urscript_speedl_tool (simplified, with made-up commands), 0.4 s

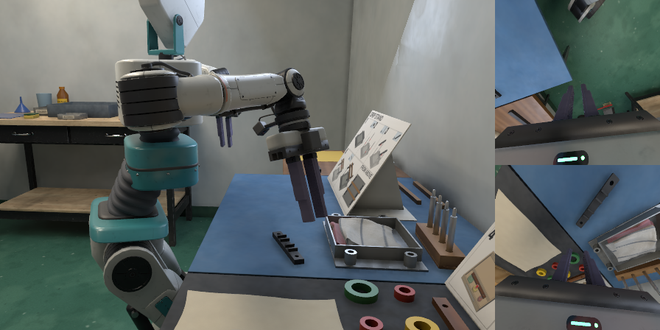R 132 261 705, 22 94 -26, 75 0 66, 29. L -82 250 1455, 7 97 24, -95 0 30, 19. Base. Camera 1180, 0 23 97, 100 0 0

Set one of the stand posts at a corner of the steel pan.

right: speedl(in_tool([0.000, 0.000, 0.000, 0.00, 0.00, 0.00]), a=5)
right: rq_move(198)
left: speedl(in_tool([0.000, 0.000, 0.000, 0.00, 0.00, 0.00]), a=5)
left: rq_move(217)
set_base([0.003, 0.000, 0.591])
